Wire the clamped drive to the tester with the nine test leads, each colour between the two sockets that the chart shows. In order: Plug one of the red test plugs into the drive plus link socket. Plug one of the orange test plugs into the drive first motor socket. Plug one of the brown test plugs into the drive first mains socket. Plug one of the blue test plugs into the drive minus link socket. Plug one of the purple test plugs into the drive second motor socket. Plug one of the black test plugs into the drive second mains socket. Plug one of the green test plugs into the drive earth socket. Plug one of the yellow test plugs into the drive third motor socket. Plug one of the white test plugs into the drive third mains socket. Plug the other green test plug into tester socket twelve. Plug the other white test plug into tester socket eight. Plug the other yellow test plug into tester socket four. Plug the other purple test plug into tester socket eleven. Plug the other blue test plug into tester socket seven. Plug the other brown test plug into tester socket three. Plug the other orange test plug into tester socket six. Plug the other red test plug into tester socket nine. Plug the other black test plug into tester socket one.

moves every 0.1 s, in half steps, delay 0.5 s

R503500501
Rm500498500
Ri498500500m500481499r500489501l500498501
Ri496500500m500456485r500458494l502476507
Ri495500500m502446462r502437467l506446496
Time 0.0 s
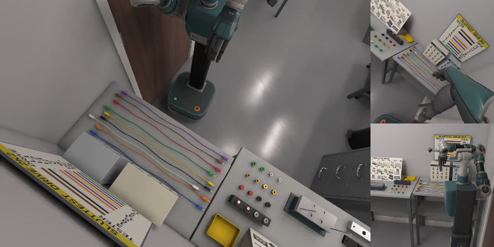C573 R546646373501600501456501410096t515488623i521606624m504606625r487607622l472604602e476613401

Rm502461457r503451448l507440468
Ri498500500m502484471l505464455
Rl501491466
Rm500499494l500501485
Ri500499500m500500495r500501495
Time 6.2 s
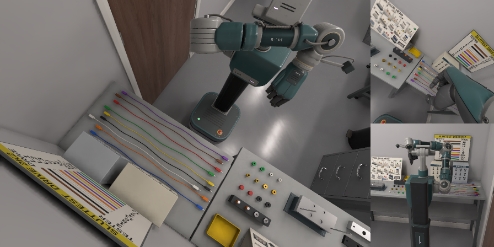C573 R591646320501600501445501417009t515530624i516564625m506544574r490540566l478540559e525613357

E426509
E422510
E441508
hold
hold
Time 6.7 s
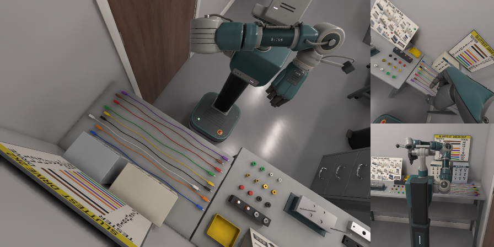C573 R591646320501600501445501417009t515530624i516564625m506544574r490540566l478540559e525613357

hold
hold
hold
hold
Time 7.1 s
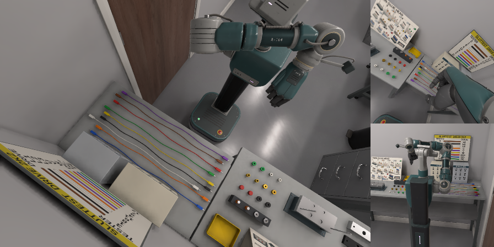C573 R591646320501600501445501417009t515530624i516564625m506544574r490540566l478540559e525613357

hold
R500500500
R494498495499500499500
R484496485498498496500
R469494475498496493500
R453494466495496490500
R438494458494496489500
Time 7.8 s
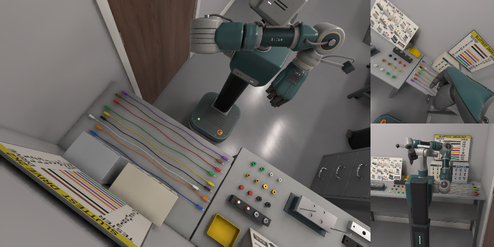C573 R591646320501600501445501417009t515530624i516564625m506544574r490540566l478540559e525613357

R422498452492496488500
R405504444491496489500
R385514442490498491500e412576520
R368524443490500493500e409586529
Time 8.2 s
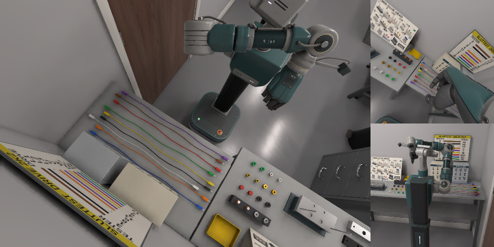C573 R586645315505600499446502416009t515530624i516564625m506544574r490540566l478540559e520615357

R351538447489502498500e410592543
R338552456487504502500e414598557
R326568470490506508500e420600571
R314584486494508513500e431598583
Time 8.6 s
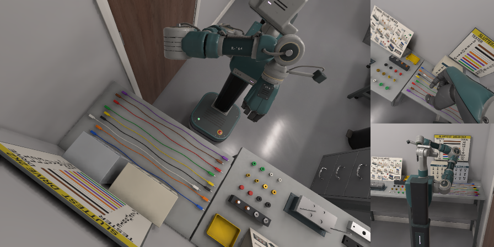C573 R567645304513599494449502414009t515530624i516564625m506544574r490540566l478540559e505625360

R309596506498510520500e441600592
R309606527504512525500e453590603
R314614548509512529500e466580609
R324614570513510533500
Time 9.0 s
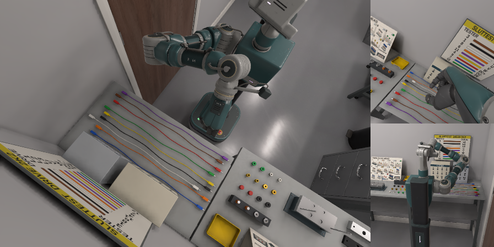C573 R533655293514598486447496415009t515530624i516564625m506544574r490540566l478540559e486644368

R336610590520508537500
R350602604525508538500e499548615
R367592612529506537500e507540600
R386578615530502535500e514526596
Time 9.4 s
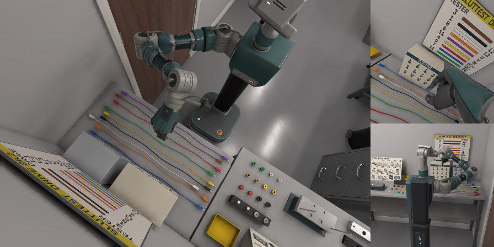C573 R490677296499599487443489419009t515530624i516564625m506544574r490540566l478540559e473665388

R404562613532500534500e516510590
R421548609531500528500e519500581
R437536597530500524500
R451526582527498521500
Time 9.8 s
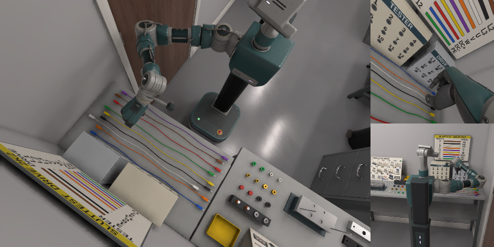C573 R454700318473596504442487420009t515530624i516564625m506544574r490540566l478540559e470677412

R465518566522498517500
R477510549516500512500
R487504529510500507500
hold
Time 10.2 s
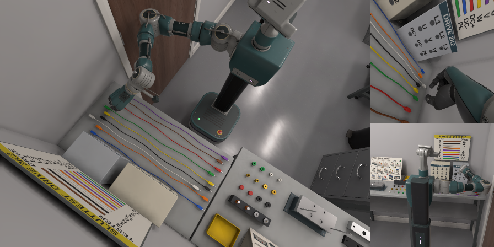C573 R433712343452584525444493417009t515530624i516564625m506544574r490540566l478540559e474680432

hold
hold
hold
hold
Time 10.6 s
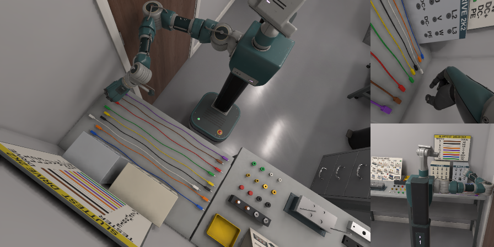C573 R425716356443574536445499416009t515530624i516564625m506544574r490540566l478540559e477678441

hold
R504496501
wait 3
R501502501
R501514501e501518501
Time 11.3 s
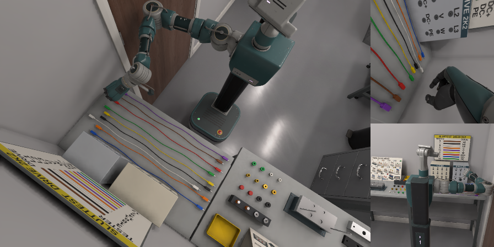C573 R425716357443573537446500416009t515530624i516564625m506544574r490540566l478540559e477678441

R503530500e500534500
R503544500e500540503
R503546500e500542503
R503546500e500546503
R503538500e501546501
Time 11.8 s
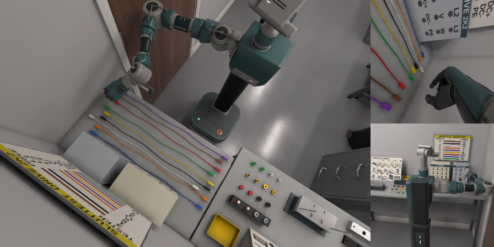C573 R425716357443573537445500416009t515530624i516564625m506544574r490540566l478540559e477678442

R503520500e500534503
hold
hold
hold
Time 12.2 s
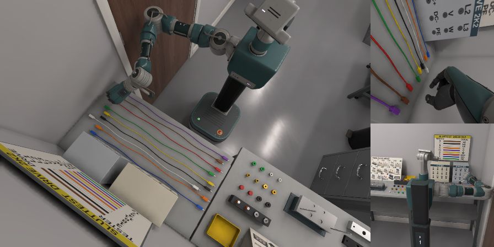C573 R425726357443573537445500416009t515530624i516564625m506544574r490540566l478540559e477686442

hold
hold
R501512501
R503522503
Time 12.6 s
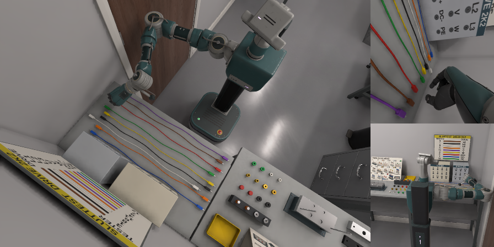C573 R425730357443573537446500416009t515530624i516564625m506544574r490540566l478540559e477693441

R503526503
R503524503
R503514500
R503504500
hold
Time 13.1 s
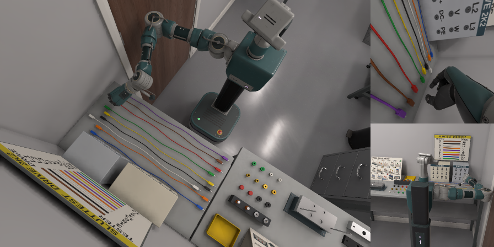C573 R425731357443573537446500416009t515530624i516564625m506544574r490540566l478540559e477693441

hold
R499506501
R495516503
R492524500
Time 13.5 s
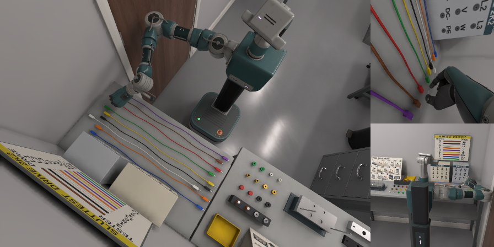C573 R425736357443573537445500416009t515530624i516564625m506544574r490540566l478540559e477693442

R492530500499502501500
R496530502
R500522500
R501514501500500500500
R501510501
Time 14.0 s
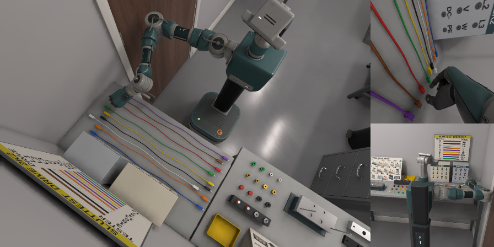C573 R424738357443573537445500416009t515530624i516564625m506544574r490540566l478540559e477694442

hold
hold
R503500500t501506500i500495500
R503498500
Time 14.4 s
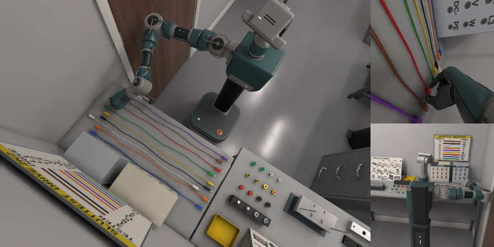C573 R423744358443573537445500417009t515530624i516564625m506544574r490540566l478540559e477695441

Rt501506500i501494500
Rt501505500i501494500
Rt501505498i501494498
Rt502515494i503484493m500500498r500500498l501500498
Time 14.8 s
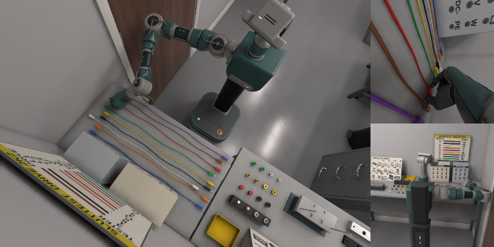C573 R423745358443573538445500417009t514530624i515563625m506544574r490540566l478540559e477695441

Rt503524490i505476489m500500497r500500497
R503496500t502516494i503484494m500500497r500500497l501501497
R503490500t501512496i502488496m500500497r500500497
R505480497500496500500m500500497r500500497l500500498
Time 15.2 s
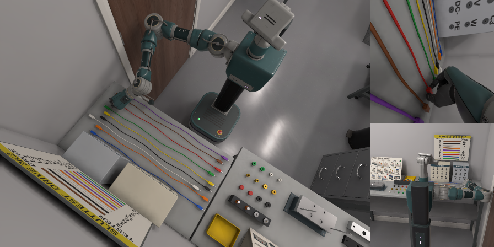C573 R423744357443573538445500417002t515535625i516560627m506544574r490540566l478540559e477695441

R512464487500488500500m500500497r500500497l500500498
R518454474500478500500m500500497r500500497l500500498
R529454456500464500500
R537460444500454500500m500500497r500501497l500501498
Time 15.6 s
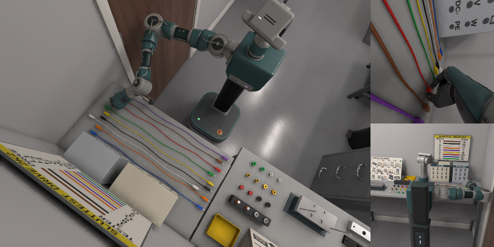C573 R423744357443573538445500417000t515536624i516558625m506544571r490540563l479540556e477695441

R541466437499448501500t502513496i502486495m500500497l500501498
R542472433500444500500t502516494i503483493m500500497l500501498
R543478431500444500500t503519493i504481492m500500497r500501499
R543480431500444500500t503521492i504479491
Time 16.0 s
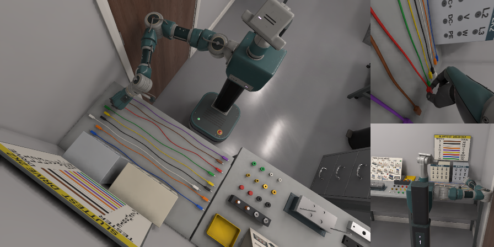C573 R425737353439573531455500411000t515536624i516558625m506544567r490540559l479540554e477694441

R543482431500444500500t503524490i503476489r499501499
R542484430499446499500t504526488i501474487r499501499
R542488430499444499500t506526488i501474487r500502499
R540490431500444500500t508525489e488508457
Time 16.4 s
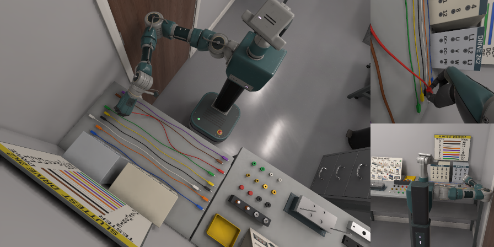C573 R433731338432573506493501400000t515536624i516558625m507545564r490541557l478542551e477693441

R536492430500444500500t509525489e487508448
R532494429499446501500
R523504432500448500500
R515510435500452500500
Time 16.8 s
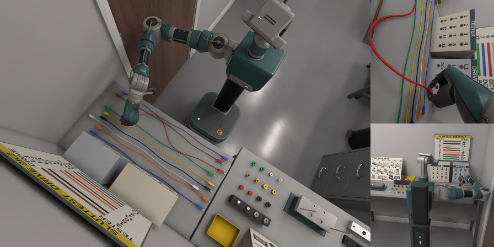C573 R441727321436574478533501406000t511538623i518558625m507545562r490542556l478542551e475695436

R504516445499462501500
R498518458499474501500t508526488i504475488
R496514475500486500500
R496508486500494500500t507519492i503482492m500501500
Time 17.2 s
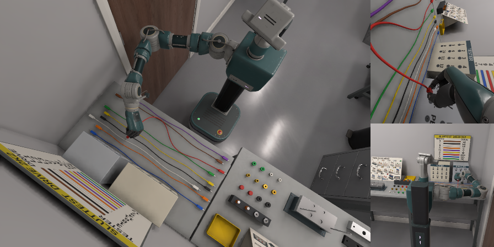C573 R449727305450574455567501426000t513537624i517557625m507545562r490543556l478542551e472697424

R500502494t504512496i501490496
Ri501489496
Rt501511496
hold
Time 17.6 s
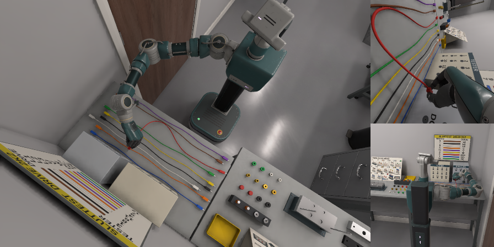C573 R449730294463574444584500445000t515537624i516558625m507545562r490543556l478542551e472702409

hold
R501498499
R497498495499498501500
R492498490499494501500t500511497
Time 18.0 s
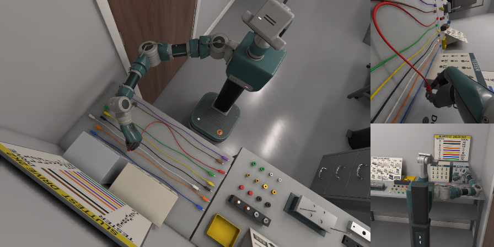C573 R449731292464574443584500446001t518536624i516559625m507545562r490543556l478542551e472703406

R489500488500492500500
R491498486500494500500
R492498488500496500500
R494498489t499512496i502488496
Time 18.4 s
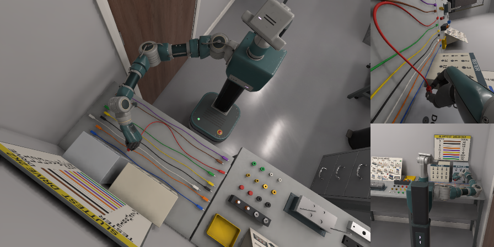C573 R448731292464574443584500446001t518536624i516559625m507545562r490543556l478542551e472703406

R495498490
R497498492500500503500
Rt500513495i503486495
R500500497t500515494i503483494
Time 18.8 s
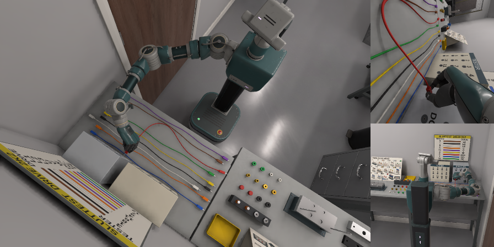C573 R446732289467574441587500450001t517536624i516559625m507545562r490543556l478542551e472704401

Rt500518493i503480492
R501500499t500520492i503478491
Rt501523490i504476489
Rt502528487i506472486
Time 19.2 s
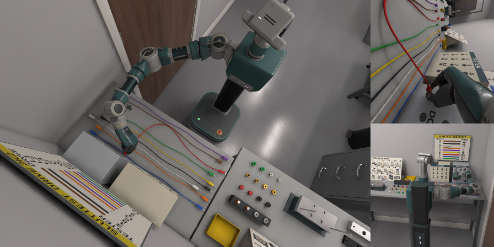C573 R444731288467574441587501451001t517536624i516559625m507545562r490543556l478542551e473704398

R501500499t502529487i505470485
R501500496
R498500493t502529486
R495500490
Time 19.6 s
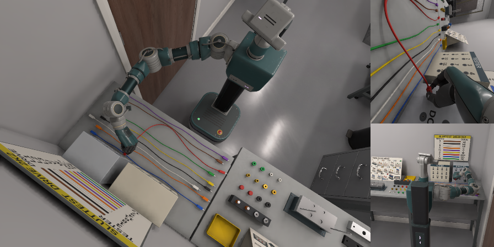C573 R444732288467574441587501451000t516537624i516558625m507545562r490543556l478542551e473704398

R495500488
R494500486
R492500485
R494500486
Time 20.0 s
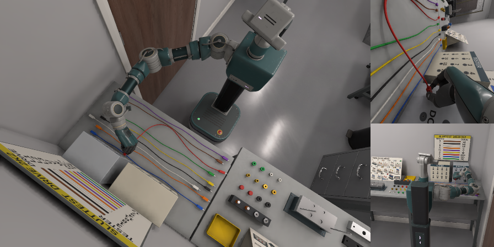C573 R444732287467574441587501451000t516537624i517558625m507545562r490543556l478542551e473704397

R494500489
R492500488
Rt500527487i505469484
R494500489t501528486
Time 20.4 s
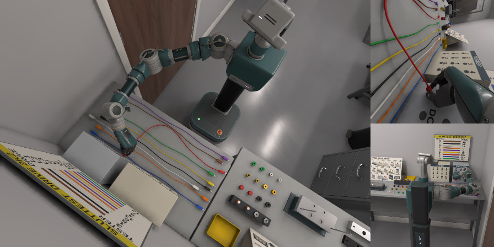C573 R443732286467574442587501451000t517538623i517558625m507545562r490543556l478542551e473704395

R498500493
R503500500
R504500504
R507500507
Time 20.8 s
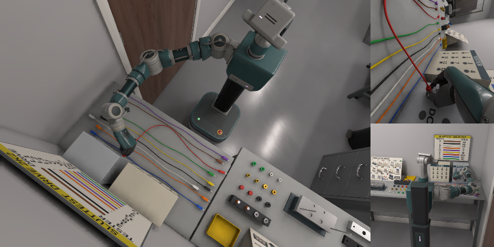C573 R443732286467574442587501451000t518538623i517559625m507545562r490543556l478542551e473703393

Re498496509
hold
Rt503526488i505473487
Rt504529486i506470485
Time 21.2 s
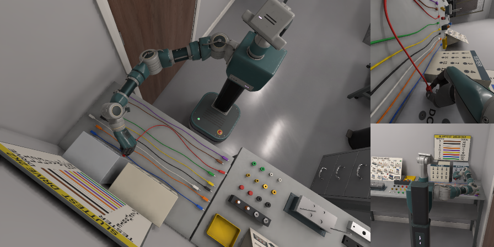C573 R443732286467574442587501451000t517538623i516558625m507545562r490543556l478542551e473704394

Rt503523491i504477490
Rt501508497i502492497
Rt500499500i500501500
Rt500499500
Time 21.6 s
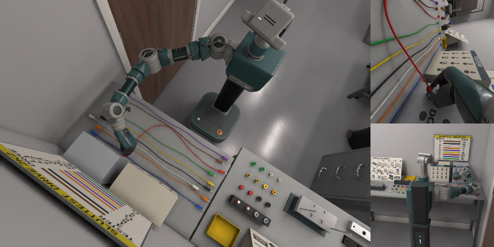C573 R443732286466574441587501451000t516538623i516558625m507545562r490543556l478542551e473703396

Rt500499500i499501500
Rt501499500i500502500
Rt501497499i500504499
Rt500497499
Rt499497500i499501500m500500502r500499502l500499501
Rt499498501m500497504r500496504l500499503
R504496501t499498501m500499505r500499505l500499503
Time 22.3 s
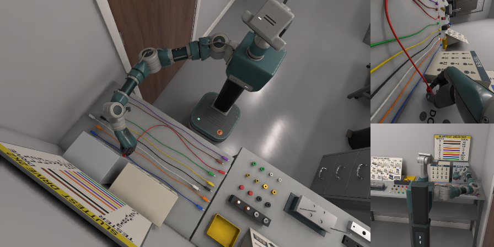C573 R444732287466574441587501451003t516535624i516561626m507545562r490543556l478542551e473703397

R504492504m500499507r500499503l501499506
R506484508m500500506r499501504
R510474519500508500500m500501504l501499504
R512468532500516500500m500500502r500500503
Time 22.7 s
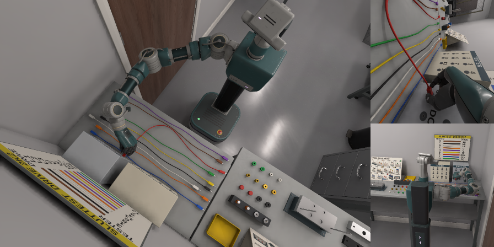C573 R444732287466574441587501451008t516532623i516564625m507545563r490543556l478541551e473703397

R509472543500528500500m499500502
R503480548500540500500r500500502
R491490549500546500500m500500502r500499501
R478494542499550499500r500499501
